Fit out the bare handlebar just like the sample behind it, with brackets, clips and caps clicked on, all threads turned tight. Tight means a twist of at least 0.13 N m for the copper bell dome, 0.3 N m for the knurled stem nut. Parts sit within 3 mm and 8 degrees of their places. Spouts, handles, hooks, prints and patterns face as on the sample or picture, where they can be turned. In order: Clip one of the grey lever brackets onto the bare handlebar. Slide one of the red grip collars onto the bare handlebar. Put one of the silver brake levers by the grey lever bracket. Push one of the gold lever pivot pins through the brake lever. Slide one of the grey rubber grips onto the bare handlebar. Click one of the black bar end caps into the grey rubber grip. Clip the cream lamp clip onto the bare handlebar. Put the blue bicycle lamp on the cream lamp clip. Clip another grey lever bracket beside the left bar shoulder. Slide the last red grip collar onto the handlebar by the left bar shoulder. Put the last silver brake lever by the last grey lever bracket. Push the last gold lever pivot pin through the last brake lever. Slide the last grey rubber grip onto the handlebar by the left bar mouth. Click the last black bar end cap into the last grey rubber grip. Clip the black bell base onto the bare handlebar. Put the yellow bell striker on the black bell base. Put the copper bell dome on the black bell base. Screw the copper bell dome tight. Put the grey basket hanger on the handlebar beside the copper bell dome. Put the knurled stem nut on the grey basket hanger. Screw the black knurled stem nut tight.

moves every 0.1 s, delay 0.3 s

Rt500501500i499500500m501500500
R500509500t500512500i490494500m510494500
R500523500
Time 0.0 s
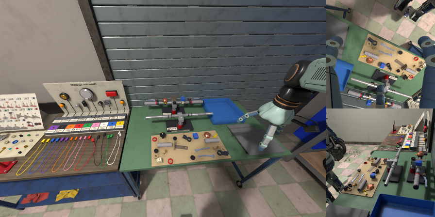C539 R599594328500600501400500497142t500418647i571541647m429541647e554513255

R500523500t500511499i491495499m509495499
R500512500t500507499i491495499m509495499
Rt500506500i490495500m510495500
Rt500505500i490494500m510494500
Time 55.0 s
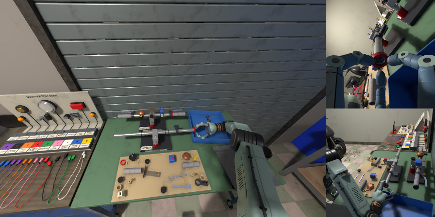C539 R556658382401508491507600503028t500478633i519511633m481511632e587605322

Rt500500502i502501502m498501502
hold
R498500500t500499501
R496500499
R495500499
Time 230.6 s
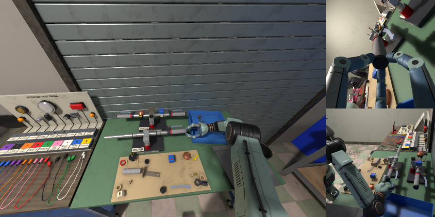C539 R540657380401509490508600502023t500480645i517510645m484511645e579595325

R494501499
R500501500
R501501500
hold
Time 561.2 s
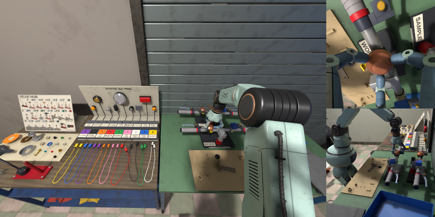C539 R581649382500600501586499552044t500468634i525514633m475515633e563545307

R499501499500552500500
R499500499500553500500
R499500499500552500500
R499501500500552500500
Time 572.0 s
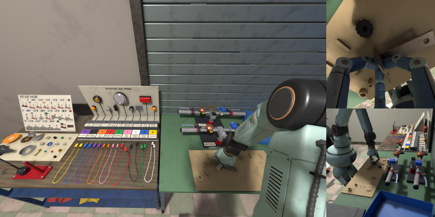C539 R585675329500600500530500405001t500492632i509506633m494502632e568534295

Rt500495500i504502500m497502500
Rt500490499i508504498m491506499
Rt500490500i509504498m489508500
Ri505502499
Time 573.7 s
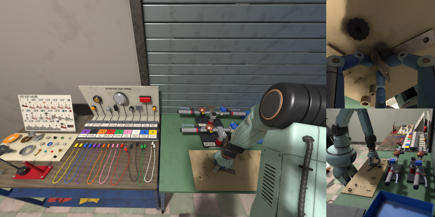C539 R584681328501600500523499403025t500480633i518510632m482510633e569538299

Rt500504500i496498500m504497500
Rt500504500i496498500m504497500
Rt500504500i496497500m505498500
Rt500504500i496497500m505498500
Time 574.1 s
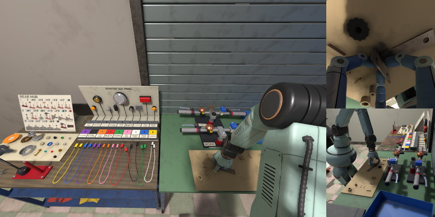C539 R584681328501600500523499403016t500485633i514508632m486508633e569538299

Rt500499500i496497500m505498500
Ri498499500m505497500
Ri500501500m505497500
Rt500504498i496498497m504498496
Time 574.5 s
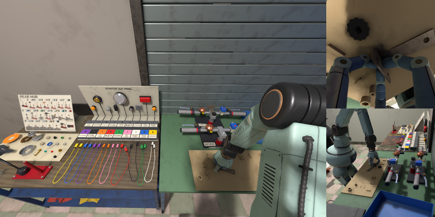C539 R584681328501600500523499403007t500489633i510506633m490506633e569538299

Rt500509495i490494492m510496491
Ri489494492m510496491
R500496500i490495493m508497493
R500491500t500506496i489494492m509496492
R500486500t500507495i487492490m511495491
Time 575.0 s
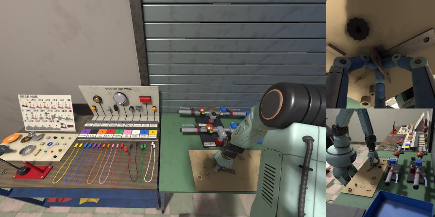C539 R584681328501600500523499403002t500490632i509505632m493502632e569538299

R500484500m511495490
R500489500t500508494i486492489m512495489
R500496500t500509493i485491487m514494488
Rt500511492i483490485m515493486
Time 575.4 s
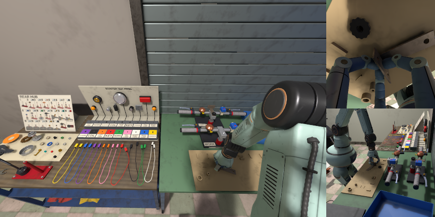C539 R584678328501600500523500403001t500491631i509506632m494502632e568535297

hold
R500497500
R500483501500495500500
R501468502500489500500
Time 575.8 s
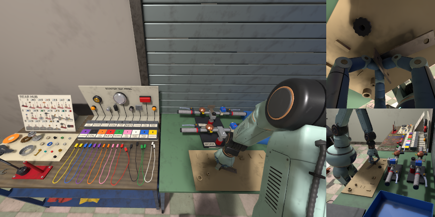C539 R584675328501600500523500403001t500492631i509506632m494501631e568534295

R501464504500478500500
R502468506499469500500
R502473508499465501500
R502475508500465501500
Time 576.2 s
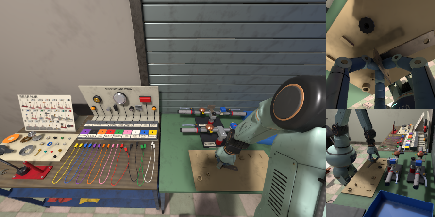C539 R584668329500600500530500405001t500492631i509506632m494502631e566530290

R502477507500465501500
R502479507500464500500
R502480507500464500500
R502481508500465501500
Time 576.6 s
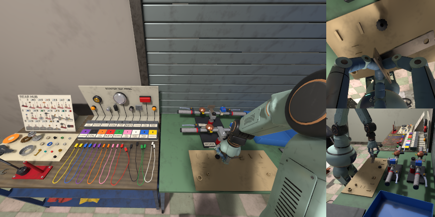C539 R585657331500600499567499426001t500492631i509506632m494502631e563524282

R502482508500465501500
R503484509500464500500
R503485511500464500500
R503487513500464501500
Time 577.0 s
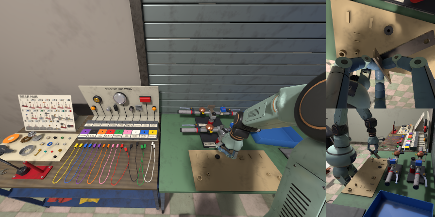C539 R586647335500600499597500477001t500492631i509506632m494501631e562522279

R503490514500465501500
R504492515500465501500
R504494516500464501500
R504496516500465501500
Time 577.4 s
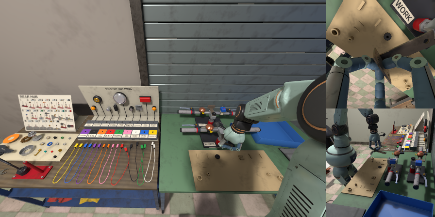C539 R587640339500600499595501531001t500492631i509506632m494502631e562522278

R504498517501465500500
R505500517501465501500
R505501517501464501500
R505501517500464501500
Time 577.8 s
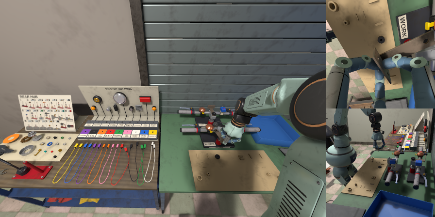C539 R589637346499600498567502575001t500492631i509506632m494501631e563524282

R504500517501464501500i483489485
R504501517501464501500
R504501517501465501500
R504501517501464501500
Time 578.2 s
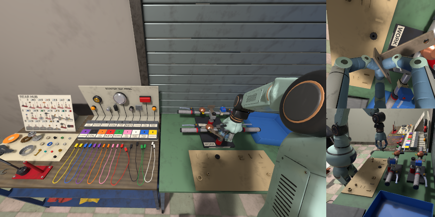C539 R591638353499600498519502598001t500492631i509506632m494501631e565527287

R505501517501464501500
R505501517501465500500
R505501518500465500500
R504500518500465501500
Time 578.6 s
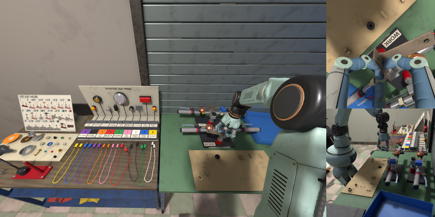C539 R592638360498600499473501596001t500492631i509506632m494501631e566531292

R505501519501464502500
R505501519501464501500
R505501519501465501500
R505501521501465501500
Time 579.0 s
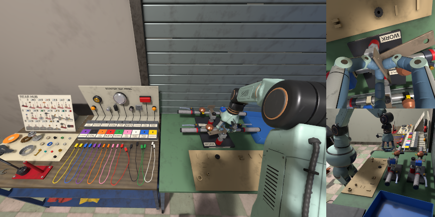C539 R595638368499600498423500564001t500492631i509506632m494501631e568536297

R506501523500464501500
R506502523500464501500
R507503525501464501500
R507504527501466501500i484488486
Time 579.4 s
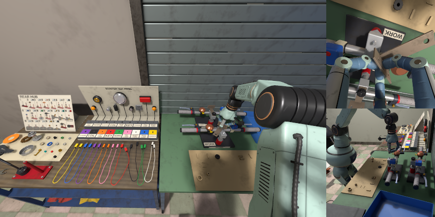C539 R597639377498600498401499516001t500492631i509506632m494501631e570543303

R506510524501472501500
R505515519501479501500
R503511511501488501500
R500504503500496500500
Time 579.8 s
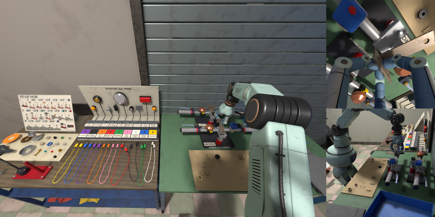C539 R600640388498600497407497463001t500492631i509506632m494501631e573553311

hold
hold
hold
hold
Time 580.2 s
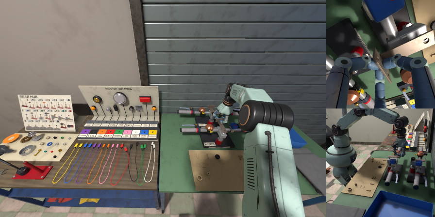C539 R601645393498600497416497445001t500492631i509506632m494501631e575561315

R500496498506499500500
R500494495510499499500
R500496494508500499500
R501501498
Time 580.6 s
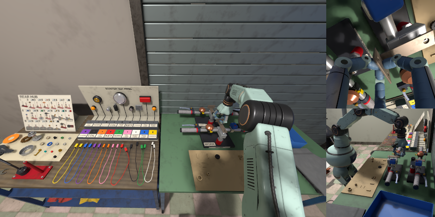C539 R601645393498600498416497445001t500492631i509506632m494501631e574561315

R501502503
R500501505498500500500
R499505504493500500500
R500509504489500500500
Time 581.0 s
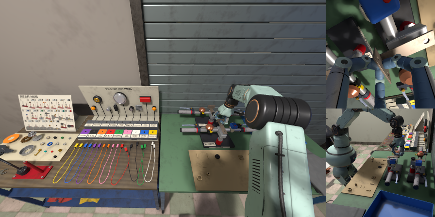C539 R601644392499600508417503445001t500492631i509506632m494501631e574552310

R500510503491500500500
R500508501
hold
hold
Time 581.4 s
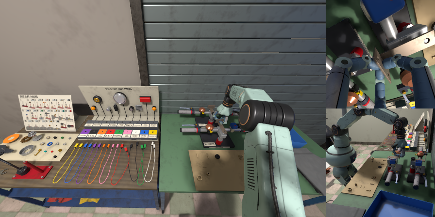C539 R601647393499600497417497445001t500492631i509506633m494502631e574560315

hold
R500493500
R500487500
R500489501
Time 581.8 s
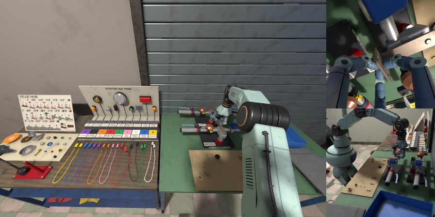C539 R601648393499600495417496445001t500492631i509506633m494502631e575563316

hold
hold
hold
hold
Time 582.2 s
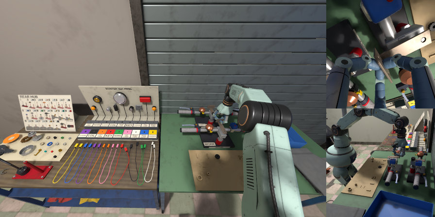C539 R601645393499600495417496445001t500492631i510506633m494502631e575562316

hold
R500499499
R499499498
hold
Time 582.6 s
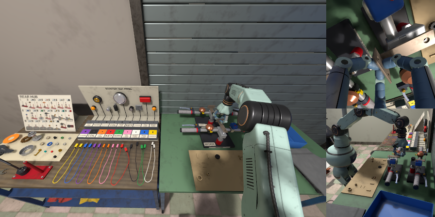C539 R601645393499600496417496445000t500492631i510506633m494502631e574562316

R500500500
hold
hold
R503501500501500504500
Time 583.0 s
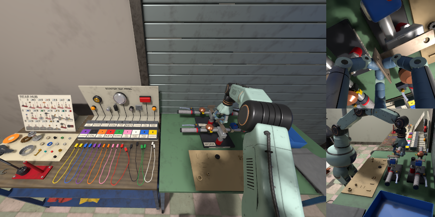C539 R601644393499600496417496445000t500492631i510506633m494502631e574561316

R505503500502501508500
R504504500501502507500
R501503500
R497502500
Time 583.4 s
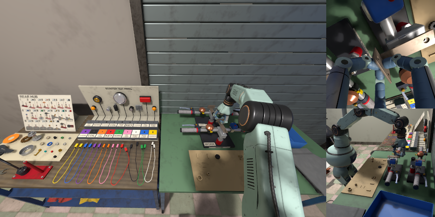C539 R602645393495600497417494445000t500492631i510505633m494502631e575562316

R495500500500500499500
R496500500500500493500
R498501500500500488500
R499502500501499491500
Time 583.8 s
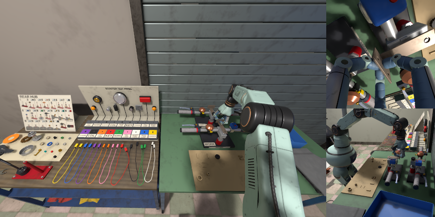C539 R601646393491600497416491446000t500492631i510505633m494502631e578564316

R500504500500499496500
R502503500
hold
hold
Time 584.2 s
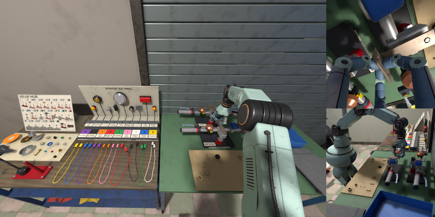C539 R601647393502600498416501446000t500492631i510505633m494502631e574560315

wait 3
R500500501
hold
hold
R500499501
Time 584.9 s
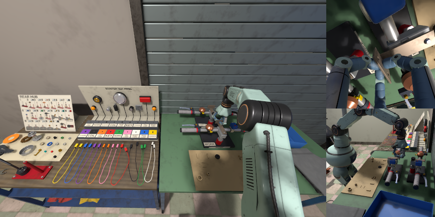C539 R601648393503600497416501446000t500492631i510506633m494502631e573560315

hold
R500499501501500500500
R499500501503500500500
R499499500505499500500
R500500499505499500500
R500501499504500500500
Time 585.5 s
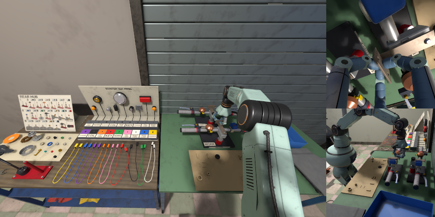C539 R601648393503600498416501446000t500492631i510506633m494502631e573560315

R500503500501500500500
R500503501497500500500
R500503502495500500500
hold
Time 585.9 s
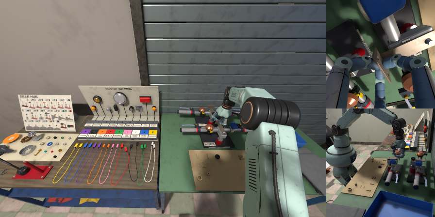C539 R601648393503600505416505446000t500492631i510505633m494502631e573556313

R500501501499500499500
hold
hold
R500499501
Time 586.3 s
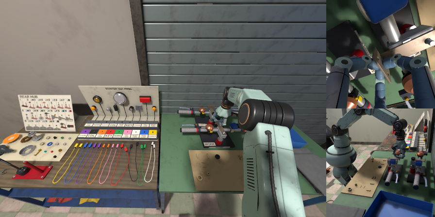C539 R601649393503600500416502445000t500492631i510506633m494502631e573559315

Rt500508494i487491489m511495490
R500500501t500503498i495497497m504498497
Rt500499500i501500500m499500500
Rt500497500i503502500m497502500
Rt500495500i504502500m496502500
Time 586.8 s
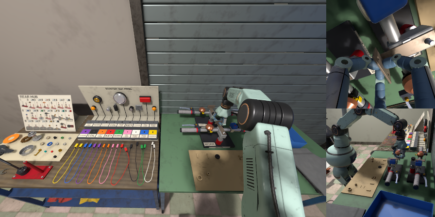C539 R601650393504600500416503445000t500492631i510506633m494502631e573559315

Rt500494501i505503499m493504500
Rt500495501m494504501
Rt500496501i501500499
R500498500m498502501
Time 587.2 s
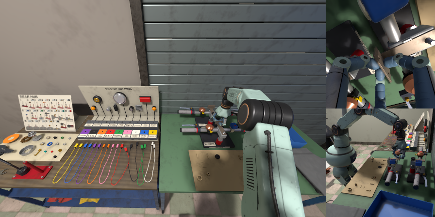C539 R601650393504600500416503445007t500489631i513507634m492503632e573559315

R500491500
R500483500i499500500
R500480500i499500500
R500481500
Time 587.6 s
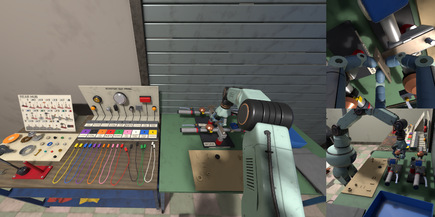C539 R601650393504600500416503445017t500484632i516509633m486507632e573559315

R500488500
hold
hold
hold
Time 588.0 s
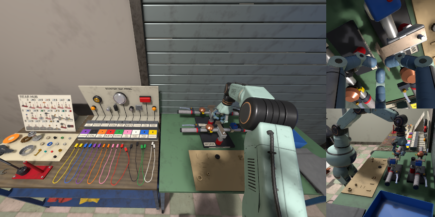C539 R601642393504600500416503445017t500483632i515508632m486508633e572557313

R481501499499499497500t500488500i510506500m489507500
R460503497497498494500t500485501i512507500m487508500
R445504495495497489500
R439507494494496486500
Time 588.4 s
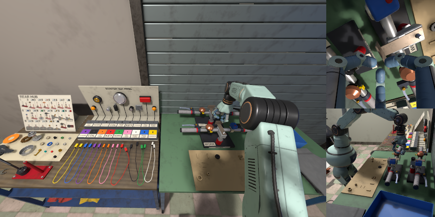C539 R600641393504600500416503445017t500483632i515508632m486508633e572556313

R437509493493495484500t500499500
R436511491493495483500
R437512491493495484500
R442512491493496486500
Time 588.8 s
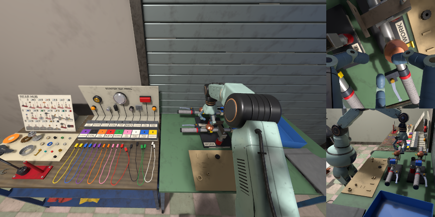C539 R580643391518598494420511442044t500469633i526515632m474515633e559552313

R450511492494497489500
R461508494496498493500
R479504497
hold
